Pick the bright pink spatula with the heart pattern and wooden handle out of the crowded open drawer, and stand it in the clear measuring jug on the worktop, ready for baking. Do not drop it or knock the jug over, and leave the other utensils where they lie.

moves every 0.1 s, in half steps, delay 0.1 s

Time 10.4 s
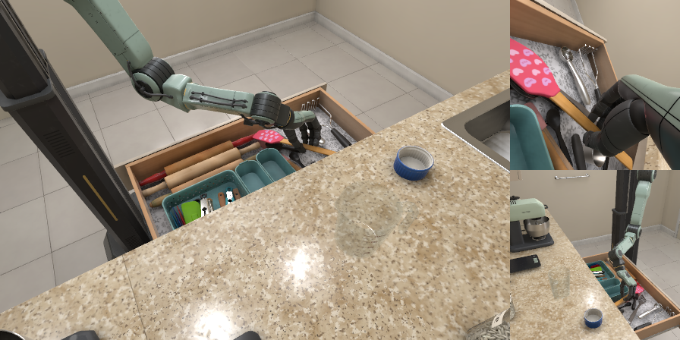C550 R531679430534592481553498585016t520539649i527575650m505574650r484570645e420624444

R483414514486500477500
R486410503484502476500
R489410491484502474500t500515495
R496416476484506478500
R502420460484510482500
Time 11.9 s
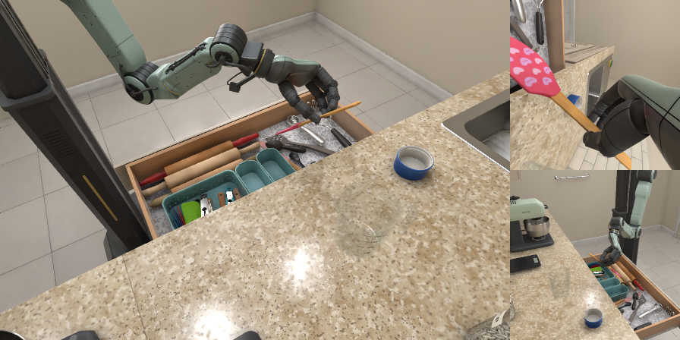C550 R533618393551552432578505563016t520539648i527575650m505574650r484570645e415626443

R516440421487520489500
R515440423487520491500
R515440423485520491500
R516440421485520491500
R516440421485520491500
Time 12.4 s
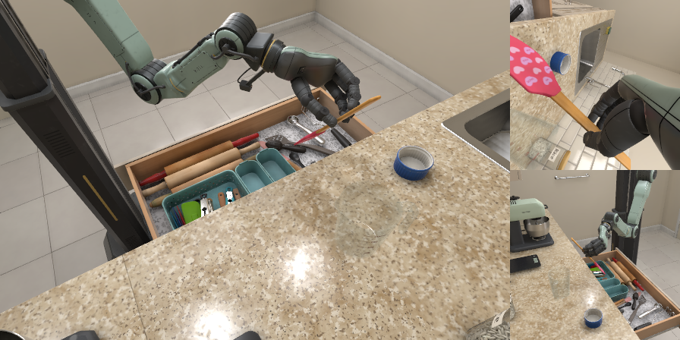C550 R537601370541538417589505546016t520539648i527575650m505574650r484570645e424620436

R517440423485520491500
R517440423487520491500
R518440421487520491500
R518444421485520491500
R520450421485520491500
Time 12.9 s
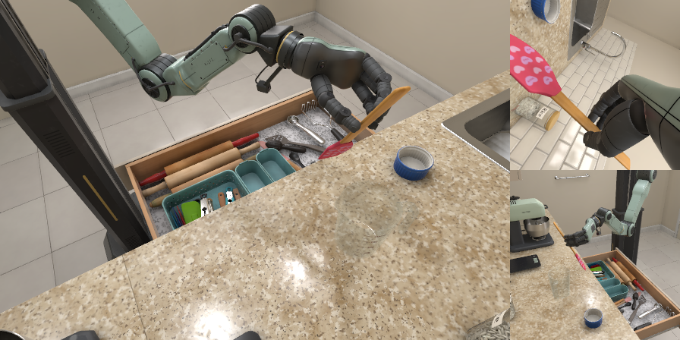C550 R541584348527524407596502528016t520539648i527575650m505574650r484570645e435612428

R525460424485520493500t499514495m501494497
R529468426484522495500
R528480436484520496500
R525490450486516499500
R519496466492510499500
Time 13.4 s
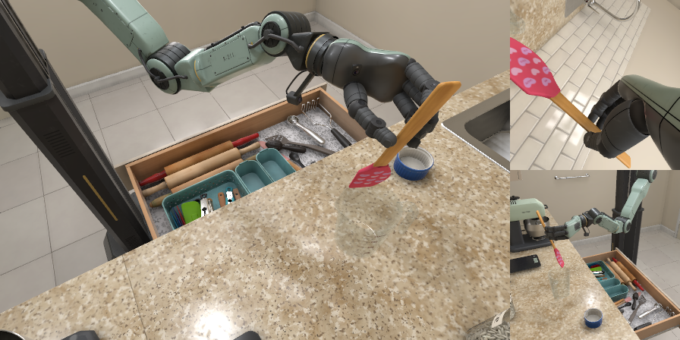C550 R546573326508509401600499508016t519539648i527574650m505574650r484570645e445601421

R512498481496506500500
R505500492
R502500500498500500500
hold
Rt501514496
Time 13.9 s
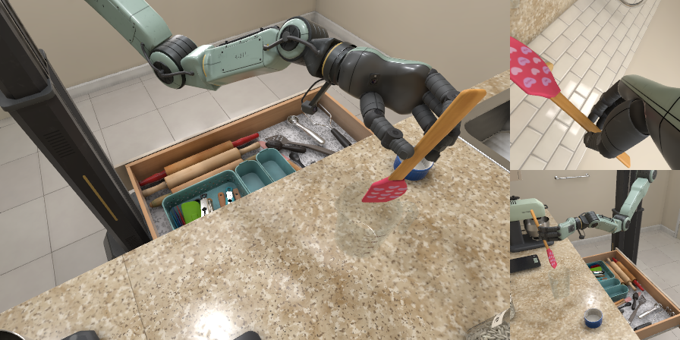C550 R549572321502504400600499502016t519539648i527574650m505574650r484570645e449596419

R500502500
R500510500
R500522502502498500500
R500542504504496498500
R500558504504494498500
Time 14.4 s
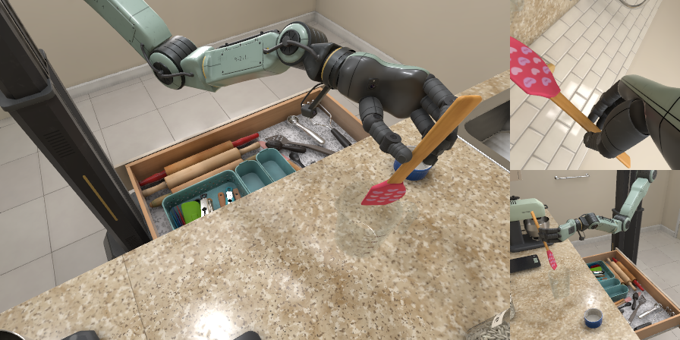C550 R549575321503505400600499503016t519539648i527574650m505574650r484570645e448597419

R500568504
R500574502502496498500
R500578502
R498580502
R500576502
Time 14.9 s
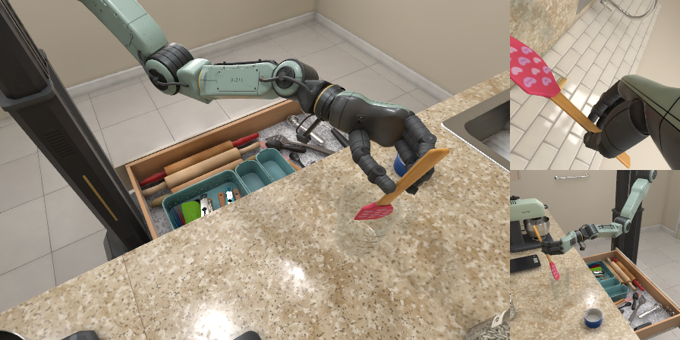C550 R549594322507507400600497506016t519539648i527574650m505574650r484570645e443602421

R500574502
R500560500
R500548498502500500500
R500536498
R498526498502500500500
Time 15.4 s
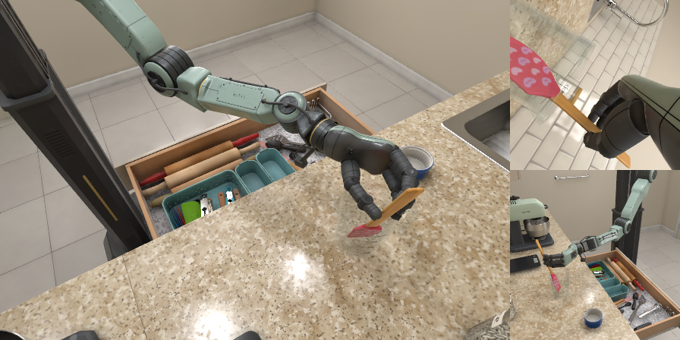C550 R549612322507508401600497506016t519539648i527574650m505574650r484570645e442604422

R498518498
R500510498502500500500
Rt502514496
R500504500
hold
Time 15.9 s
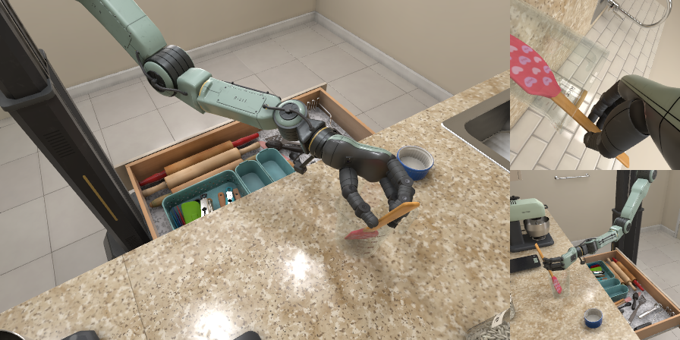C550 R549616321506509401600497506016t519539648i527574650m505574650r484570645e442603421

hold
Rt501507498i500495498m500497499
Rt499500500i500499500m500499500
R500502502t500499500i500501500m500501500r500501500
Ri500501500
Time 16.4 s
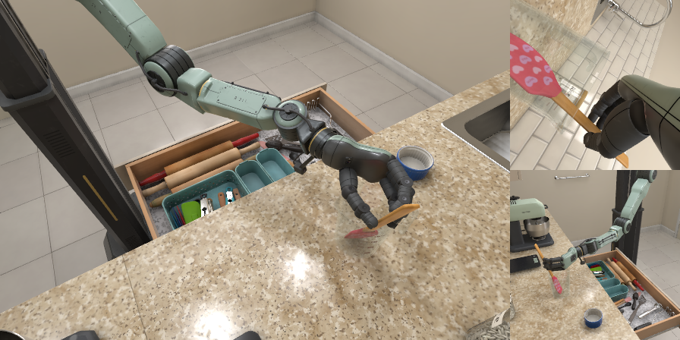C550 R549616321506509401600497506017t519538648i527575650m505575650r484570645e442603421

Rt501500500i500501500m500501500r500502500
Rt500499500i500501500m500502500r500502500
Rt500495500i500505500m500505500r500506500
Rt500490500i500510500m500508500r500511500
Rt501489500i500511500m500510500r500511500
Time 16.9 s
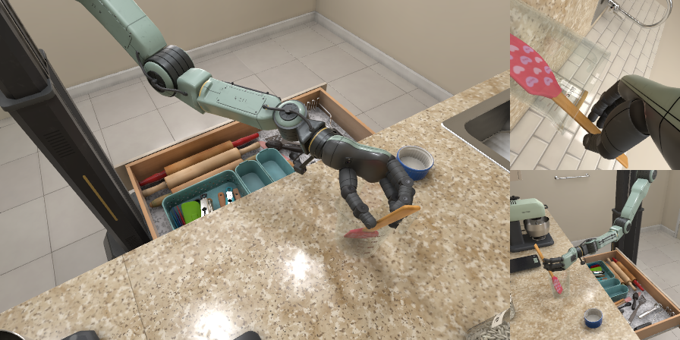C550 R549617321506509401600497506023t519535648i527578650m505578650r484573645e442604421

Rt501490500i500510500m500510500r500512500
Rr500510500
hold
Rt500498500
hold
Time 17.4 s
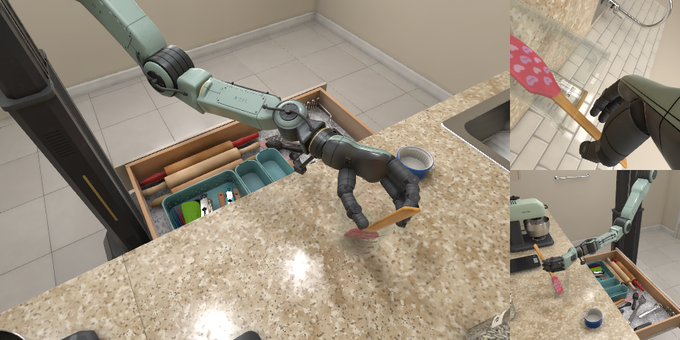C550 R549617321506509401600497506049t520523648i528591650m505590650r484590645e442604421

hold
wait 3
R500498504
R499496512
R498492524
R496484538502500500500
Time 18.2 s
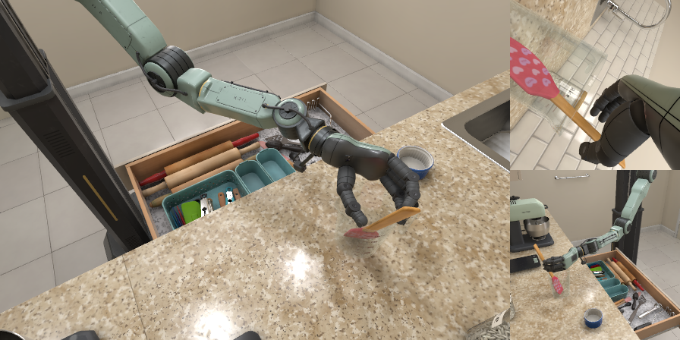C550 R549616323507509401600497506050t520522648i528591650m505590650r484591645e442604422

R495480548506500501500
R495474554512500501500
R495468556518502502500
R494462562526502502500
R494460568532500503500
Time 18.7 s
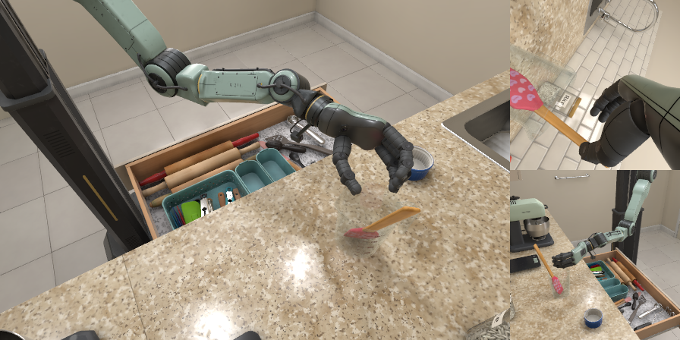C550 R548610337506520402600497506050t520521648i527591650m505590650r484591645e439609429

R496458568532500503500
R496462560530500503500
R498472542522502502500
R498484526514502501500
R499492510508502501500
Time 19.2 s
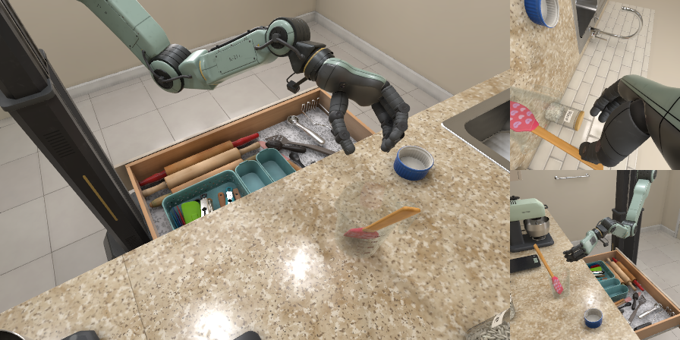C550 R547602353506544410600498506050t520521648i527591650m505590650r484591645e441609432

hold
hold
hold
hold
hold
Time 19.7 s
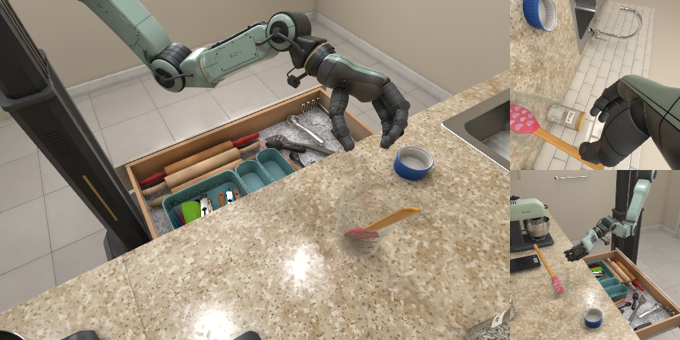C550 R547601353506546411600498506050t520521648i527591650m505590650r484591645e442608432

hold
hold
hold
hold
hold
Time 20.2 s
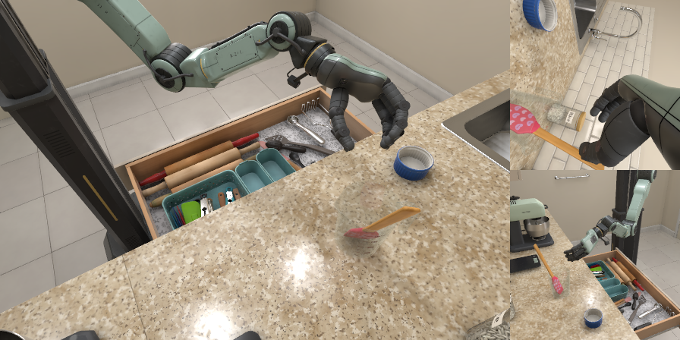C550 R547601353506546411600498505050t520521648i527591650m505590650r484591645e442608432

done
